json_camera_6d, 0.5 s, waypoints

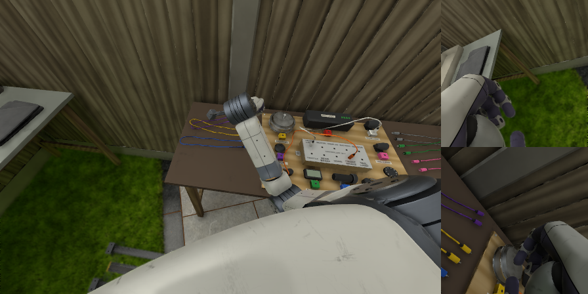R 127 -107 667, 39 45 80, 12 -89 44, 7, tips 17 31 107, 18 63 108, 6 44 74, -10 40 66, -21 39 59. L -563 140 314, 0 57 82, 37 76 -53, 10, tips 17 -29 107, 18 -65 108, 6 -43 74, -10 -40 66, -21 -40 59. Base. Head -22 55. Camera 1474, 0 -57 -82
{"right": {"position": [0.127, -0.107, 0.667], "rotation": [-0.915, 0.071, 0.398, 0.123, -0.888, 0.442], "gripper": 0.007, "thumb": [0.017, 0.031, 0.107], "index": [0.018, 0.063, 0.108], "middle": [0.006, 0.044, 0.074], "ring": [-0.010, 0.040, 0.066], "little": [-0.021, 0.039, 0.059]}, "left": {"position": [-0.563, 0.140, 0.314], "rotation": [0.928, -0.303, 0.215, 0.372, 0.762, -0.530], "gripper": 0.010, "thumb": [0.017, -0.029, 0.107], "index": [0.018, -0.065, 0.108], "middle": [0.006, -0.043, 0.074], "ring": [-0.010, -0.040, 0.066], "little": [-0.021, -0.040, 0.059]}, "base": [0.000, 0.000, 0.000], "head": [-0.387, 0.959]}

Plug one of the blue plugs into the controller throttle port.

{"right": {"position": [0.128, -0.031, 0.774], "rotation": [-0.859, 0.343, 0.380, -0.076, -0.820, 0.568], "gripper": 0.010, "thumb": [0.017, 0.029, 0.107], "index": [0.018, 0.065, 0.108], "middle": [0.006, 0.044, 0.074], "ring": [-0.010, 0.040, 0.066], "little": [-0.021, 0.039, 0.059]}, "left": {"position": [-0.562, 0.140, 0.314], "rotation": [0.928, -0.303, 0.215, 0.372, 0.762, -0.530], "gripper": 0.010, "thumb": [0.017, -0.029, 0.107], "index": [0.017, -0.064, 0.108], "middle": [0.006, -0.043, 0.074], "ring": [-0.010, -0.040, 0.066], "little": [-0.021, -0.040, 0.059]}, "base": [0.000, 0.000, 0.000], "head": [-0.387, 0.959]}
